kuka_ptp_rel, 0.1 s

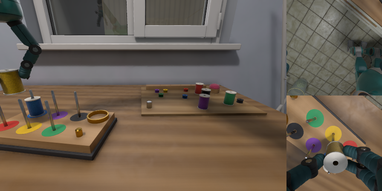R joints 122 35 -78 83 98 -90 -19, 518 26 151, 1 0 -100, -5 100 0, 23, tips 0 -20 145, 12 20 146, -12 20 146. L joints 29 143 21 77 -40 115 -74, 369 380 480, 0 0 -100, 0 -100 0, 126, tips 0 75 145, 12 -74 147, -12 -74 147. Torso joints 387. Base. Head -34 20. Camera 173 -52 192, 78 -53 -34, -56 -83 0

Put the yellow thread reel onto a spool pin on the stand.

R: PTP_REL {A1 -0.49, A2 0.43, A3 -0.11, A4 1.23, A5 -0.35, A6 0.41, A7 0.66}
R: GRIP(8.1)
